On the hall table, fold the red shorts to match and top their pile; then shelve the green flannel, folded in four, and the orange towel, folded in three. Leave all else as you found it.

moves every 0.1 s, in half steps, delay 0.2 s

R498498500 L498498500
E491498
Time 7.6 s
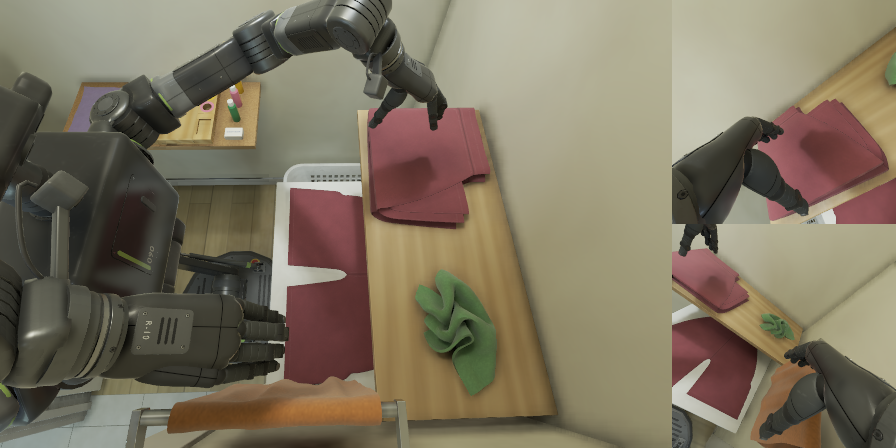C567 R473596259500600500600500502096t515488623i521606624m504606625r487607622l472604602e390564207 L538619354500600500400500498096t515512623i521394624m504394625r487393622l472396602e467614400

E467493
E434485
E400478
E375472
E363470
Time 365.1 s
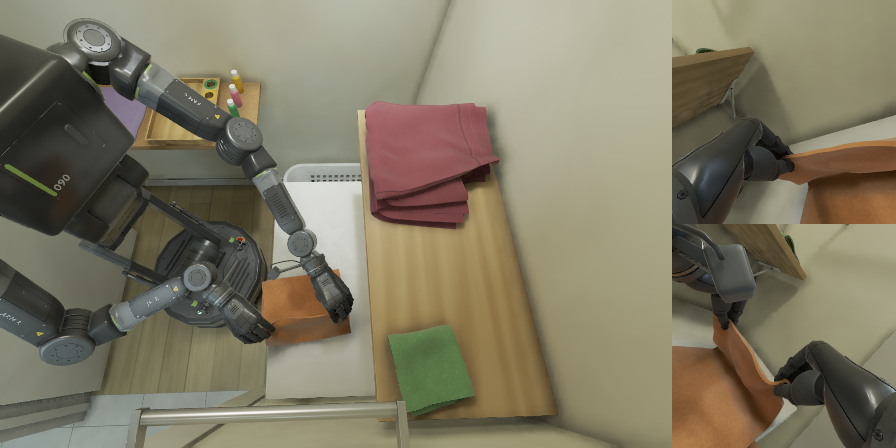C567 R463719269546582465557443441000t515539626i521554626m504550626r488548622l472549609e356693263 L508720276530582452457557570000t515461626i522448626m503449626r487453622l473451609e441670378

R490522534492500492500 L489522530488502495500
R490522534492500492500 L492520531488502493500
R492520533492498492500 L492520533490502492500
R490520534492498492500 L494518533490502494500
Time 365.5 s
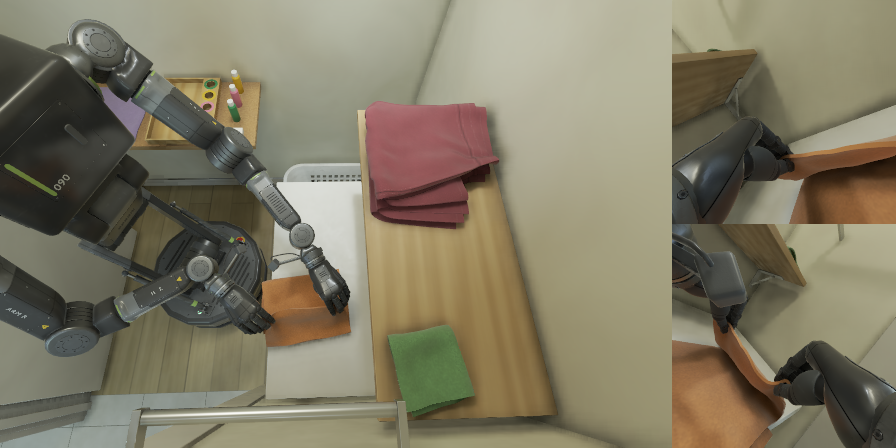C567 R461724274550578462555438445000t515539626i521554626m504550626r488548622l472549609e355695267 L506724281532578446460562567000t515461626i522448626m503449626r487453622l473451609e433678379

R490518534492498492500e505504517 L494518533490502494500
R491520535494500493500 L492518531490502494500
R492516533494500493500 L492518531490504494500
R490518534494500493500 L492516531491504496500
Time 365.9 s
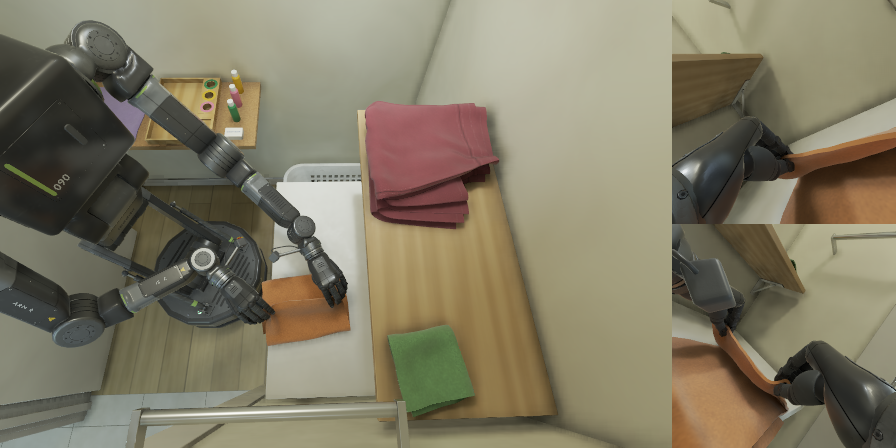C567 R460729281555572458551431450000t515539626i521554626m504550626r488548622l472549609e355696272 L505729288534572440464569563000t515461626i522448626m503449626r487453622l473451609e425685379

R489516536494500493500 L492514533493502496500
R489516536495500495500 L490514534493502496500
R489514536495500495500 L490514534493504496500
R491514535495500495500 L492516533493504498500
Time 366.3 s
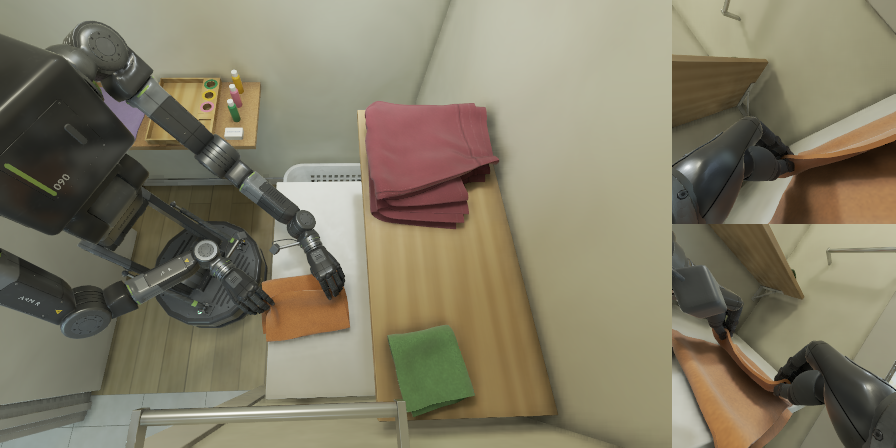C567 R458732288558568455548427452000t515540626i521554626m504550626r488548622l472549609e356698278 L504732294536567435468574559000t515461626i522448626m503449626r487453622l473451609e423687381

R491514535495500495500 L492514533495502497500
R492512531 L493512529
R492510525498500499500 L494510524498500499500
R495506520 L494506518
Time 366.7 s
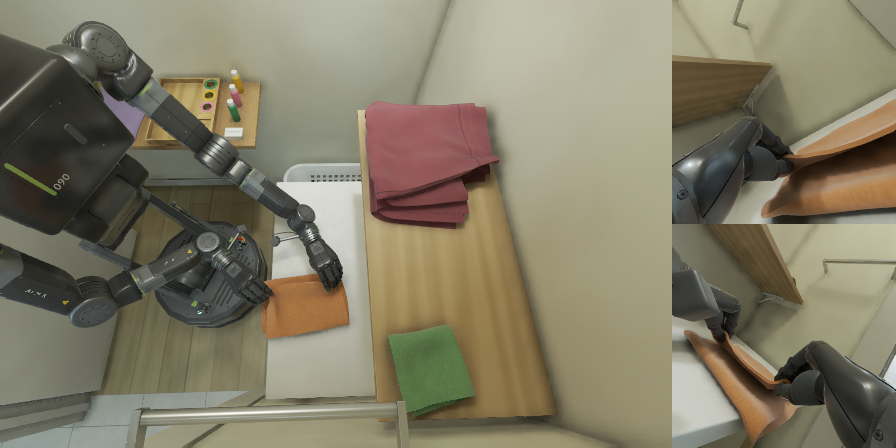C567 R457735294560564453546424455000t515540626i521555626m504550626r488548622l472549609e357698283 L502735300535564432470577557000t515461626i522448626m503449626r487453622l473451609e422688383

R495506514499500498500 L495504514
L498500507
hold
hold
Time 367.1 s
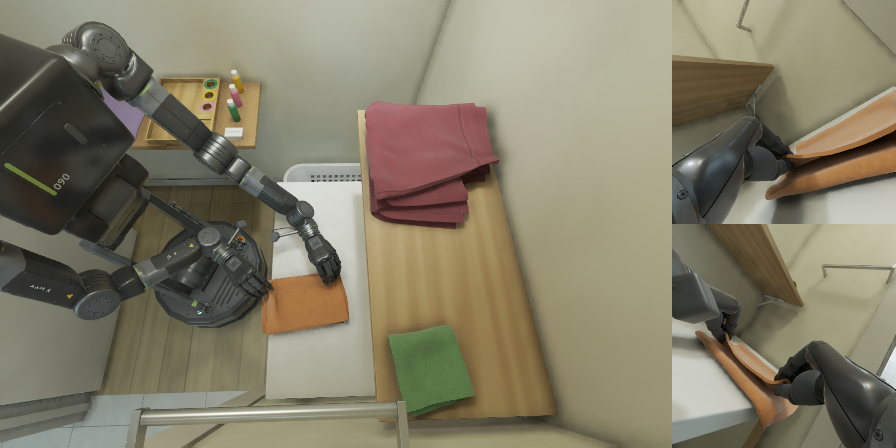C567 R456737299561563452545423456000t515540626i521555626m504550626r488548622l472549609e357699286 L501737304536563431471578556000t515461626i522448626m503449626r487453622l473451609e421689385

R498498501
hold
L498498499
R496498501 L498496499
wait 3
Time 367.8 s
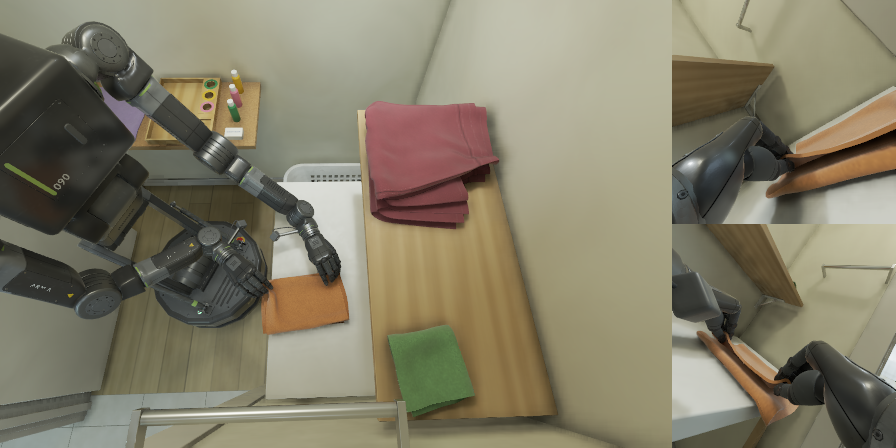C567 R456737299561563452545423456000t515540626i521555626m504550626r488548622l472549609e357699287 L501737304536563431471578556000t515461626i522448626m503449626r487453622l473451609e421689385

R500496500 L498496501
R500494500t501515495i499491497m501496498r499501500l500501500 L498494501t501484495i499509497m501504498r500499500l500499500
R498492501t500504497i499499498m500504498r499508500l500507500 L498492499t500496497i499497500m501497499r500493500l499495500
R498490499t500502499i499498499m500502499r500505500l500505500 L498490499t500497498i499500499m501499499r500495500l500496500
R498490501t500496499i499503499m500508499r500510500l500507500 L498490501t500503498i499494499m500493499r500490500l499489501
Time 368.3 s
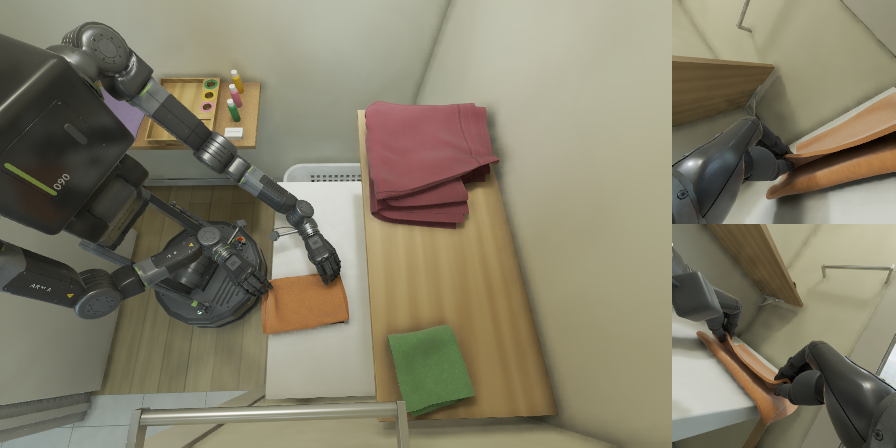C567 R456737299561563452545422456000t515540626i522555626m504550626r487548622l472550609e357699286 L501736305536563431471577556000t515461626i522448626m504449626r487452622l473450609e420690386

R498490501t500498499i500499499m500504500r500503500 L499492502t501498499i500497499m500498500r500498500l500497500
R497492503t500492499i500505499m500510500r500507500l500507500 L499492502t501504499i500489499m500493500r500494500l500495499
R497494503t500498500i500501499m500506501r500502500l500503500 L497492505t500502500i500495499m500498500r500498500l501498499
R497494505t500493500i500506498m501512500r500507500l500507500 L497494505t500507500i500493500m500493500r500492500l500493500
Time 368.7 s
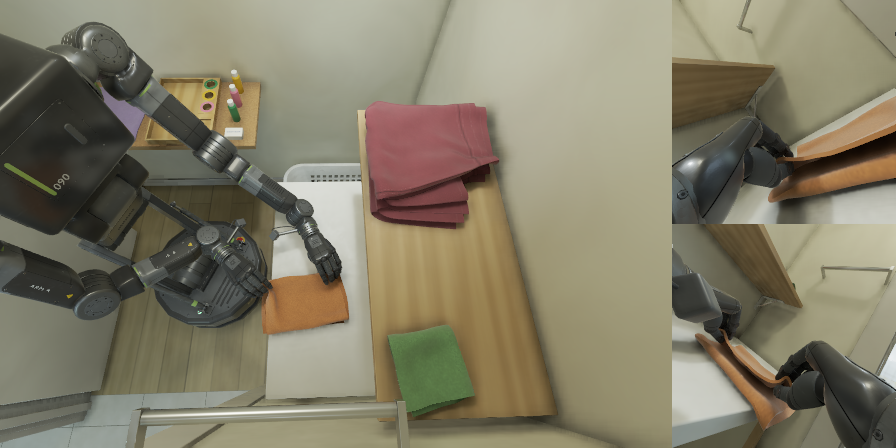C567 R456735299561563452545422456004t515538625i521558626m504555625r487557622l472557609e357699286 L501735305536563431471577556003t515462624i521445626m504444625r487444622l472442610e420690387

R498496507t500490500i499511498m501516500r500509500l500511500 L497496505t500511500i500492500m500490500r500491500l500491500
Rt500488500i499514498m501518499r500509500l500512500 L499496502t500512500i500490500m500488500r501491500l499487500
R498498501i499511499m501515500r500508500l501509500 Lt500509500i500492500r500491500l500490500
hold
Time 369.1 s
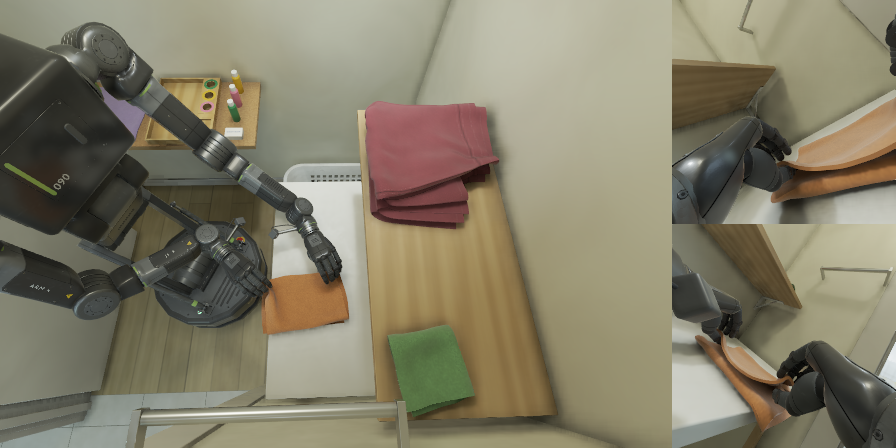C567 R455734300561563452545422456021t515531624i521566624m504566624r487564622l472565609e356699286 L501734305536563431471577556017t515469624i521436625m504437625r487437622l472436609e419691388

Ri499501500m500505501
Ri499498501m500501501
Ri499496501m500499502
Ri499494501m500498502
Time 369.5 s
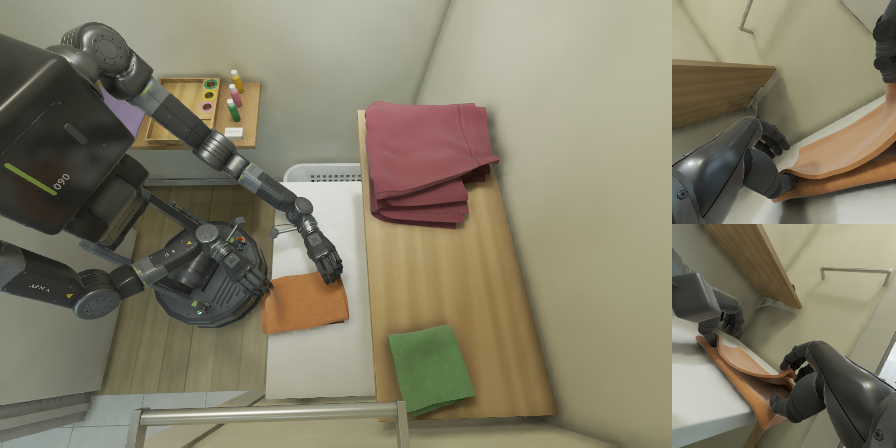C567 R455734300561563452545422456042t515522624i521579624m504579624r487571622l473574609e356699286 L501734306536563431471577556034t515477624i521429625m504429625r487428622l472427609e419691389

Ri499493500m500497501
Ri499493500m500497501
Ri499494500m501498501
Ri499495500m501499501
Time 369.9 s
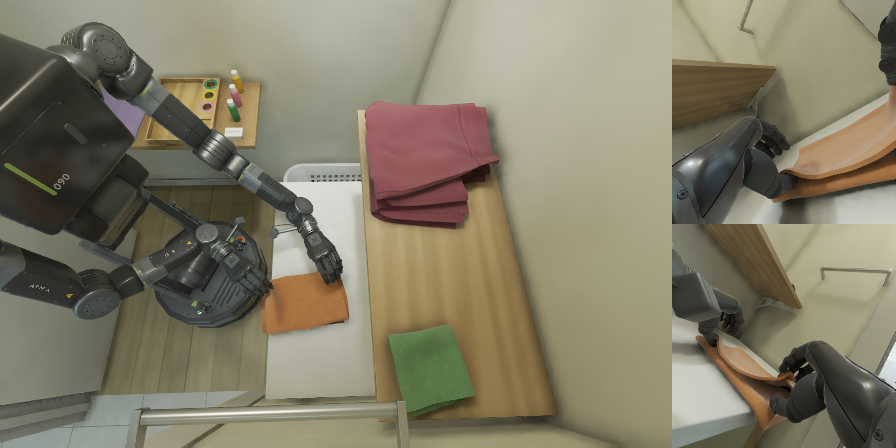C567 R455734300561563452545422456038t515522624i521574625m504575625r487571622l473574609e356699286 L501734306536563431471577556034t515478624i521429625m504429625r487428622l472427609e419691389

Rm501500500
Ri500496500
Rm500501500 L499498502
L500498506
Ri499498499 L501500512
L504500514
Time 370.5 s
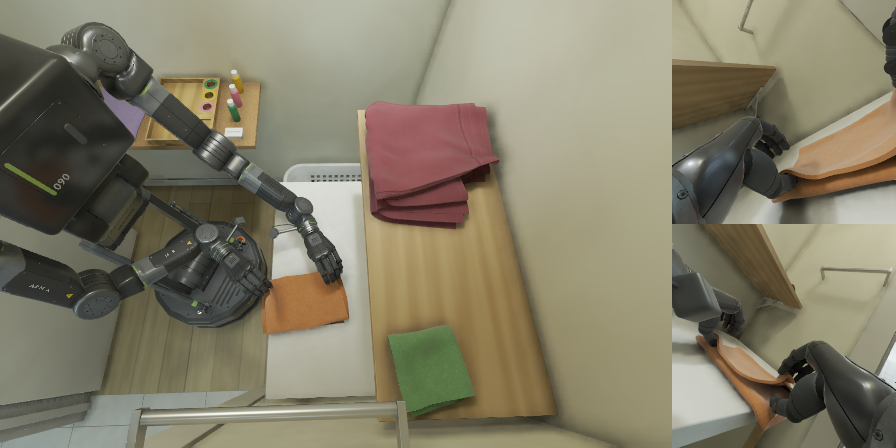C567 R455734300561563452545422456034t515522624i521570626m504571625r487571622l473574609e356699286 L501734306536563431471577556034t515478624i521429625m504429625r487428622l472427609e419691389

Ri499499499 L504500515
L504498515
Ri500500499 L502498516
L502498514
